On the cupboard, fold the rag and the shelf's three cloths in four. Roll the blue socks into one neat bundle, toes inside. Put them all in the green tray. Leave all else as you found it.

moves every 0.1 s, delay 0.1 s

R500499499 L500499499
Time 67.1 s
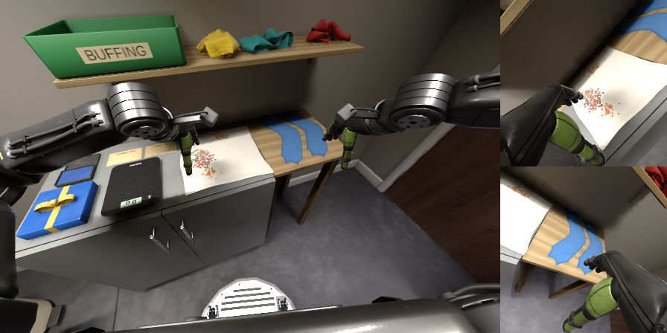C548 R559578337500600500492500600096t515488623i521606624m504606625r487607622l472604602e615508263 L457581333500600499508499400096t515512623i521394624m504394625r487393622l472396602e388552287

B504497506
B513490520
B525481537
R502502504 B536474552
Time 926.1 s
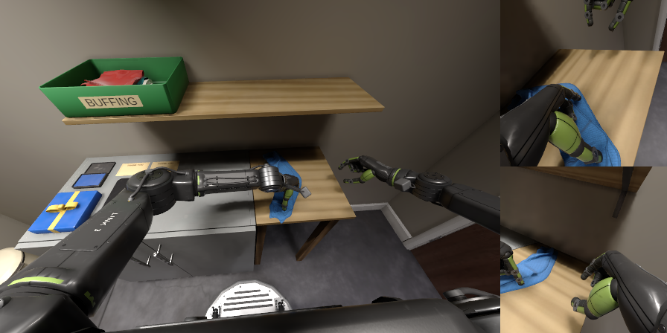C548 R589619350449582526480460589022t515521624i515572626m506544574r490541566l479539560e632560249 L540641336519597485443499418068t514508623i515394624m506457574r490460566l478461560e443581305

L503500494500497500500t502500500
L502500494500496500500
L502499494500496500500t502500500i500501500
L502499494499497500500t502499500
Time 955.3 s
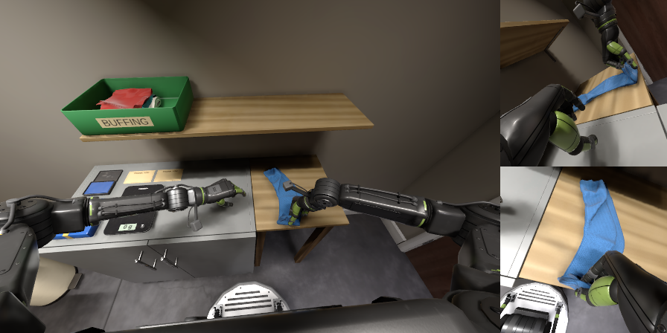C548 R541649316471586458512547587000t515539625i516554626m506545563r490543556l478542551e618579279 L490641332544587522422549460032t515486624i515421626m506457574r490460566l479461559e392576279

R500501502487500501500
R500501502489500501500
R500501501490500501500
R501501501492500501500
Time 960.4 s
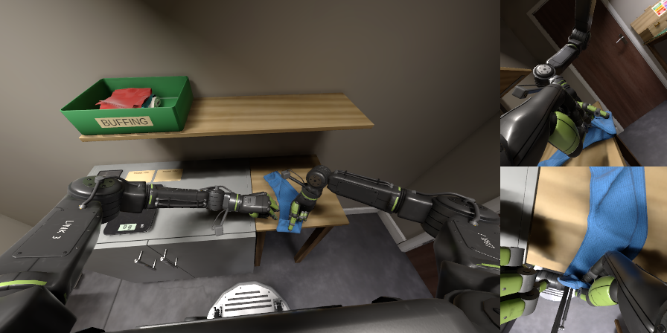C548 R541651311466556424509582556000t515539625i516554626m506545563r490543556l478542551e611583285 L524640314567574496426567504000t521456580i518453624m506457574r490460566l478462560e417579296

L507503494
L507504493
L507504494
L506504494
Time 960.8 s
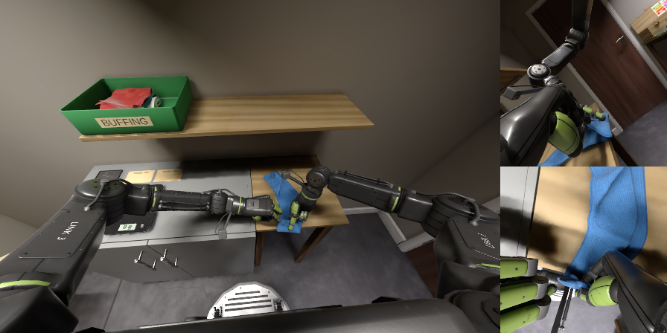C548 R541651311466556424509582556000t515539625i516554626m506545563r490543556l478542551e611583285 L527642311567574496426567504000t521456580i518453624m506457574r490460566l478462560e419582296

L504505496
L502506499
L500506501
L500506503
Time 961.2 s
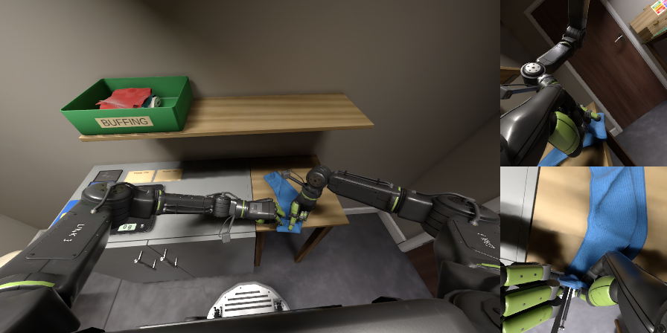C548 R541651311466556424509582556000t515539625i516554626m506545563r490543556l478542551e611583285 L529644310567574496426567504000t521456580i518453624m506457574r490460566l478462560e421584295

L500506504
R499497498t501511496i502490496m500500502r500499502l500500501 L499506504
R499495496t501504498i501497498m500499507r500499504l501498505 L499506504
R499494496t500493499i499509500m500499507r501497507 L499506504
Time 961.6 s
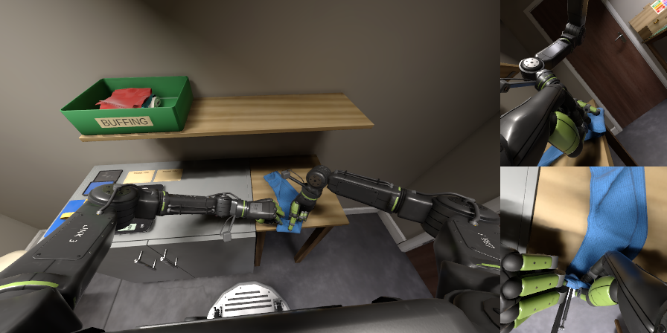C548 R540651311466556424509582556000t515539625i516554626m506545563r490543556l478542551e611583285 L530647312567574496426567504000t521456580i518453624m506457574r490460566l478462560e423586295

R499495496t500496499i499503499r500498507l501498506 L499506503
R499496497t500489499i499510499m500500502r500499505 L499507503
R499497498t500494500i499505500m500500502r500500502l500500502 L499506503
Rt500494500i499506500m500500502r500500502l500500501 L499504502
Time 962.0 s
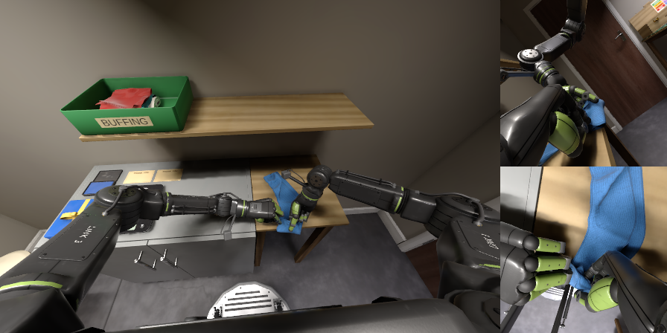C548 R540649310466556424509582556003t515533624i516560625m507544570r490540565l479539558e612582285 L530651314567574496426567504000t521456580i518453624m506457574r490460566l478462560e425588295

R499498498m500500502r500500501 L499502501
Ri500502500m500500502 L499501500
hold
hold
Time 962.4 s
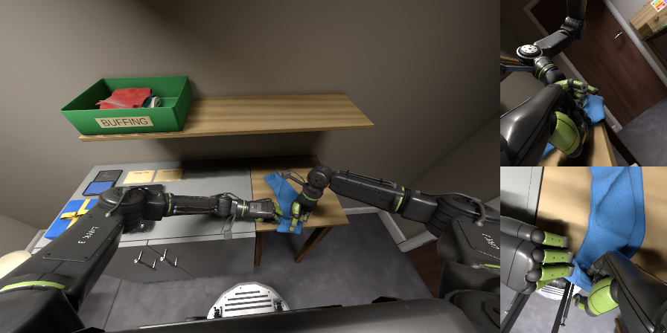C548 R540649310466556424509582556012t515528624i515566625m507544573r490540566l479539559e612582285 L529653315567574496426567504000t521456580i518453624m506457574r490460566l478462560e426589295

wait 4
R498499499
hold
hold
hold
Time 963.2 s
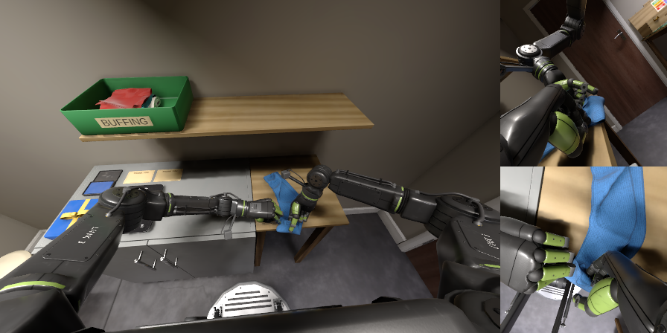C548 R540649310466556424509582556012t515528624i515566625m507544574r490540566l479539559e612582285 L529653315567574496426567504000t521456580i518453624m506457574r490460566l478462560e427589295

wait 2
L499500499
hold
L500501498
hold
L499500499
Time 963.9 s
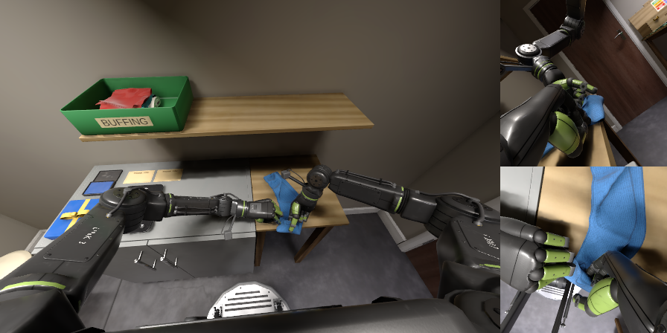C548 R540649310466556424509582556012t515528624i515566625m507544574r490540566l479539559e612582285 L530654315567574496426567504000t521456580i518453624m506457574r490460566l478462560e427589295

hold
L499500499
L499501499
hold
L499500499
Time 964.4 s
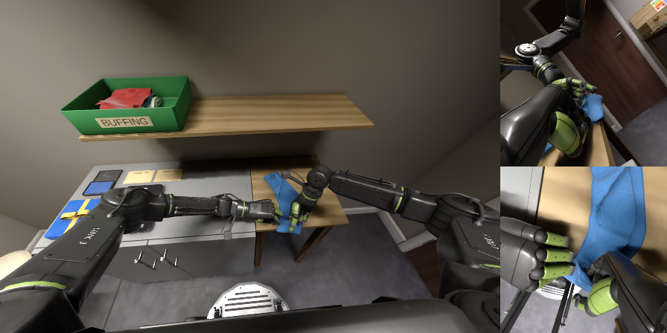C548 R540649310466556424509582556012t515528624i515566625m507544574r490540566l479539559e612582285 L529654315567574496426567504000t521456580i518453624m506457574r490460566l478462560e427589295

L499500499
L500500499
L500500499
L499501499
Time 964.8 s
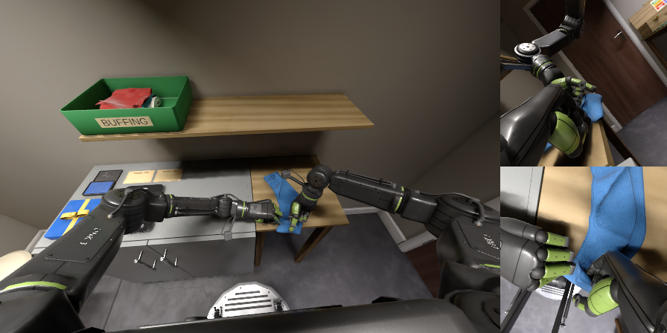C548 R540649310466556424509582556012t515528624i515566625m507544574r490540566l479539559e612582285 L530655315567574496426567504000t521456580i518453624m506457574r490460566l478462560e427590294

hold
L499500499i499500500
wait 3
R500498500
R500498502
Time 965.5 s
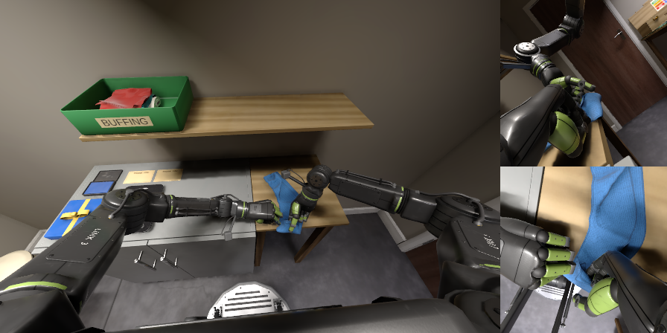C548 R540649310466556424509582556012t515528624i515566625m507544574r490540566l479539559e612582285 L529655315567574496426567504000t521456580i517452625m506457574r490460566l478462560e428590294

R501498504501500500500
R501498506
R501498508501501500500
R501497509t500499500i500501500
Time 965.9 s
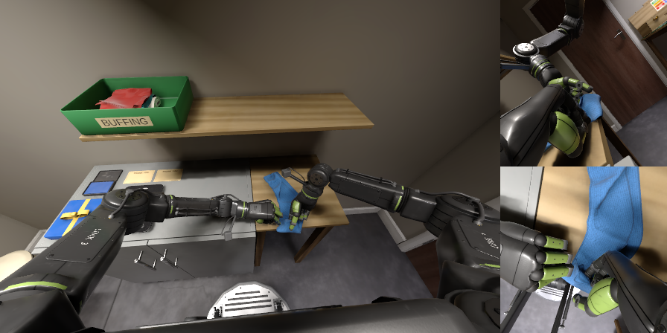C548 R541648312466556425509582557012t515528624i515566625m507544574r490540566l479539559e612582285 L529655315567574496426567504000t521456580i517452625m506457574r490460566l478462560e428590294

R502496509502500500500
R502496509
R502496508502501500500
R502496507502501500500
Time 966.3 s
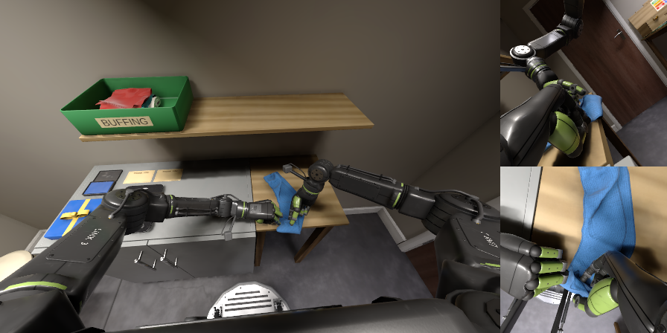C548 R541648316466557426509581558013t515527624i515567625m507544574r490540566l479539559e611581286 L529655315567574496426567504000t521456580i517452625m506457574r490460566l478462560e428590294

R502496506502501500500
R502496504502501500500t500499500i500501500
R502495502504501500500
R502493500505501500500t500498500i500502500
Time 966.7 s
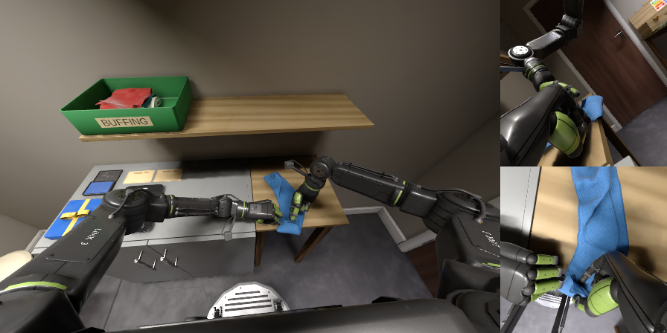C548 R543646319464560428510579561013t515527624i515567625m507544574r490540566l479539559e612581286 L529655315567574496426567504000t521456580i517452625m506457574r490460566l478462560e427590294

R502491499507501500500
R502489500508502500500t500498501
R502488499510502500500e510490492
R501488499511501500500t501498500i500502500e511489491 Li500501500
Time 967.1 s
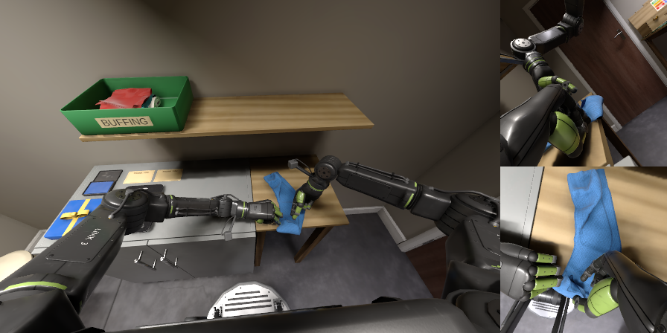C548 R544643320463566435511573568016t515525624i515569625m507544574r490540566l479539559e616578283 L529655315567574496426567504000t521456580i517452625m506457574r490460566l478462560e427590294

R501489498512501500500
R501490498512502499500
R501492498512501499500t500499500
R500494497512500500500t500498500i500502500
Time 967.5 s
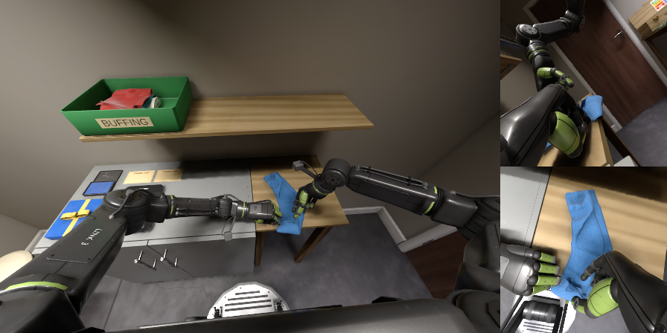C548 R545639320462577449513559580019t515523624i515571625m507544574r490540566l479539559e620574279 L529656315567574496426567504000t521456580i517452625m506457574r490460566l478462560e428590294

R499496496512500500500
R499497496513500499500t500498500i500502500
R499498494513500499500
R499497493514500499500t500498500i500502500
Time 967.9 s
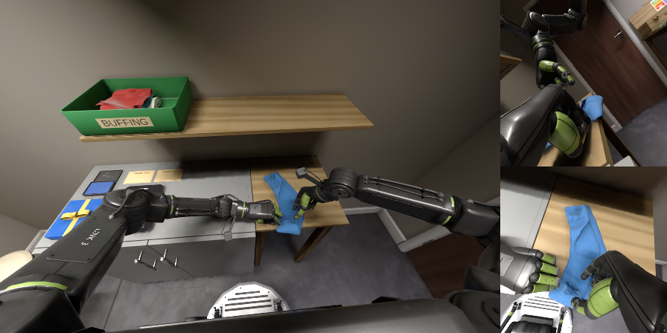C548 R545638320463586465514542590022t515521624i515573625m507544574r490540566l479539559e624573274 L529656315567574496426567504000t521456580i517452625m506457574r490460566l478462560e428590294

R499498491515500498500
R499498490516500498500t500497500i500503500
R499498489517499498500t500498500
R499498489517499498500t500497500i500502500
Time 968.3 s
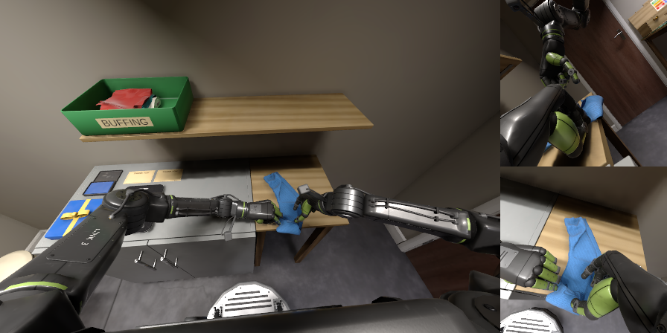C548 R545638318465592483515524596024t515519624i515574625m507544574r490540566l479539559e627573268 L529656315567574496426567504000t521456580i517452625m506457574r490460566l478462560e428590294

R499499489516500498500
R499499489516500497500t500498500i500502500
R500499490515499497500
R499499490514499498500t500498500i500502500
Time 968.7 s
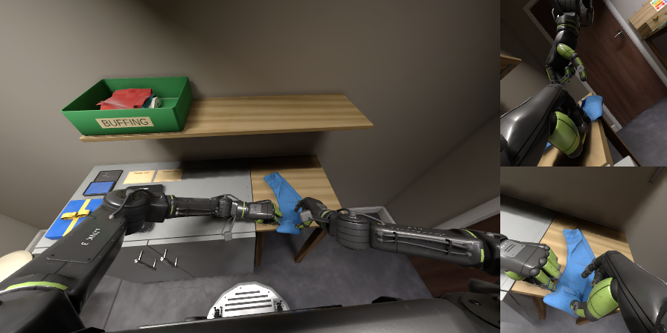C548 R546638314469595509514495599029t515516624i515577625m507544574r490540566l479539559e628576262 L529656315567574496426567504000t521456580i517452625m506457574r490460566l478462560e428590295

R499499490513500498500e500506494
R499499491512500498500t500497500i500502500
R499499493511500498500
R499499494508499499500t500498500i499503500
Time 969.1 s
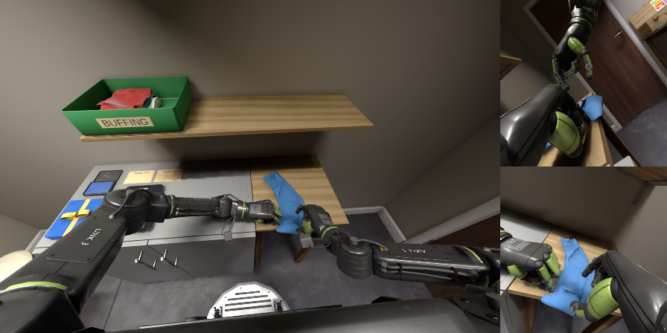C548 R546638311472592527513475596032t515514624i515579625m507544574r490540566l479539559e628578259 L529656315567574496426567504000t521456580i517452625m506457574r490460566l478462560e428590295

R499499495506499499500 Li500502499
R500499497504500499500t500499500i500501500
hold
hold
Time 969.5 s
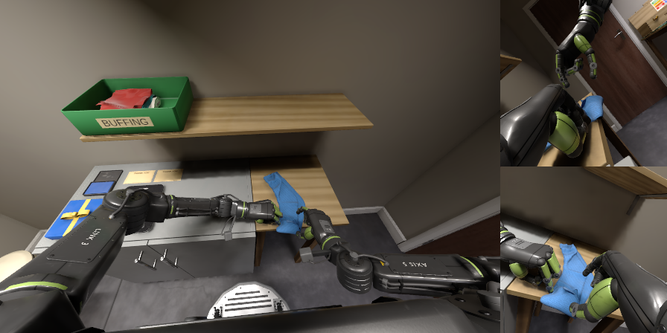C548 R546638310473589536512466593035t515512624i515582625m507544574r490540566l479539559e628580257 L529656315567574496426567504000t521456580i517453624m506457574r490460566l478462560e428590295

hold
R499500497502500500500t500499500i500501500
R499501495504500499500t500498500i500502500
R499503493506500499500
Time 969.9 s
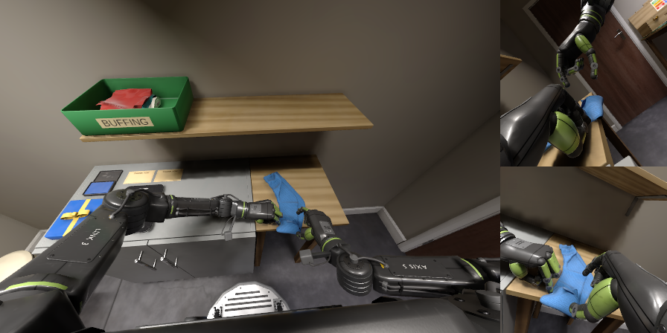C548 R546638309473589537512464593036t515512624i515582625m507544574r490540566l479539559e628581257 L529656315567574496426567504000t521456580i517453624m506457574r490460566l478462560e428590295

R498504492508501498500t500497500i500502500
R498505490511501498500i500502500 Li500502499
R498506488513500498500t500497500i500502500 Li501503499
R498508486515500497500i500502500 Li501504498
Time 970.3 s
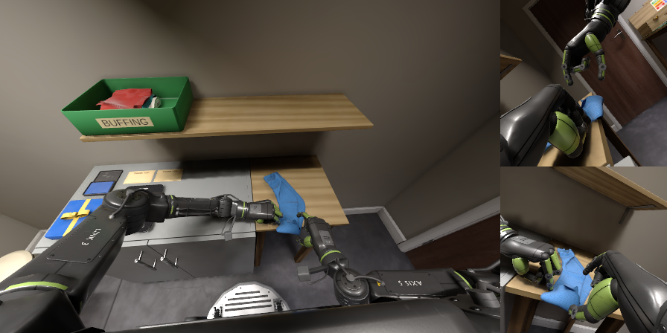C548 R546640306476583550511451586040t515509624i515585625m507544574r490540566l479539559e626585255 L529656315567574496426567504000t521456580i517453624m506457574r490460566l478462560e428590295

R497509486516501496500t500498500i500502500 Li501505498
R497509487516501497500
R497509488516501497500t500498500i500502500e487520496 Li501505498
R497510489515501497500 Li501506497
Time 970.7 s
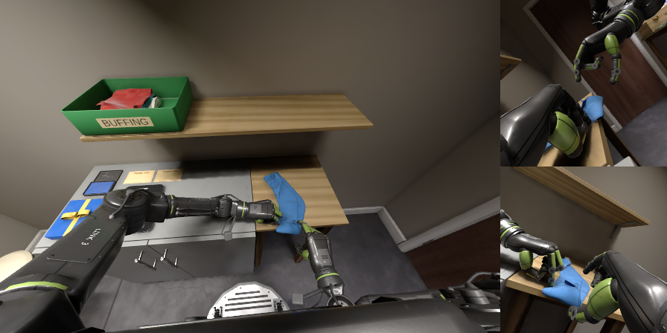C548 R545644301481570569509431572043t515507624i515587625m507544574r490540566l479539559e622594251 L529656315567574496426567504000t521456580i518455623m506457574r490460566l478462560e428590295

R496510490514500497500t500498500i500502500
R496509492513500497500 Li501505498
R497508494512501498500 Li501506498
R496509497511501498500 Li501506497
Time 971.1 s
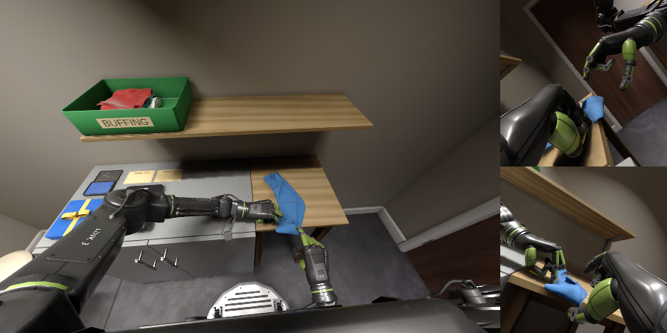C548 R544648298484554582506417556046t515505624i515589626m507544574r490540566l479539559e616602249 L530655316567574496426567504000t521456580i519457622m506457574r490460566l478462560e428590295

R496509500509502498500 L499501499
R495510501509502498500 Li500505497
R495510502509502498500 Li501507497
R495510504508502499500
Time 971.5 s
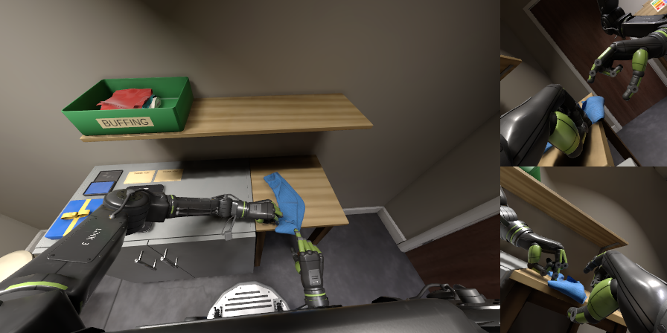C548 R543651298487543589505410544046t515505624i515589625m507544574r490540566l479539559e609609248 L530655316567574496426567504000t521456580i518459622m506457574r490460566l478462560e428590295

R495509505507502499500
R496506505505502499500
R497503505503501499500
R498501507
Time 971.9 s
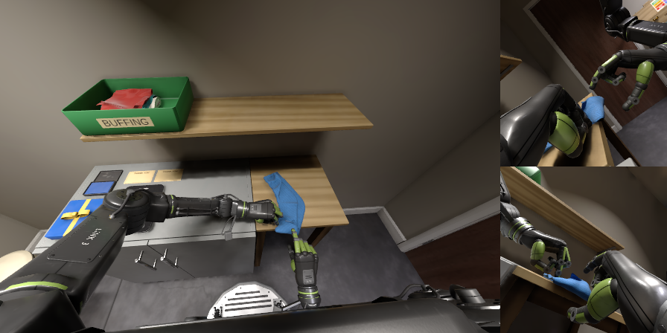C548 R541655301490533594504406533046t515505624i515589625m507544574r490540566l479539559e603614248 L530655316567574496426567504000t521456580i518459622m506457574r490460566l478462560e428590295

R499499508t500501500i500499500 Li501505497
R499499510 Li501504498
R499499512
R498498512 Li500502499
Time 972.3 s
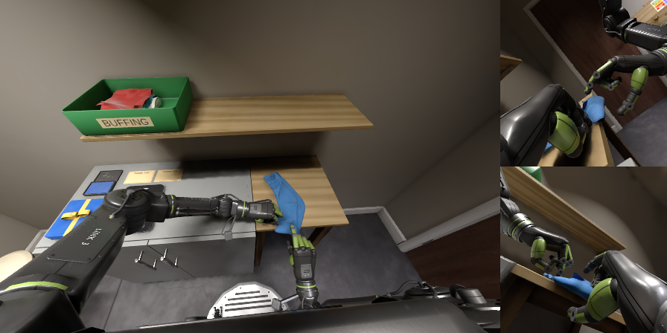C548 R541655305490532594504406533046t515505624i515588625m507544574r490540566l479539559e602615250 L530655316567574496426567504000t521456580i519459622m506457574r490460566l478462560e428590295

R499498512t500501500i500499500 Li499501499
R499498511
R499498509t500501500 Li500502499
R499499507 Li500503499
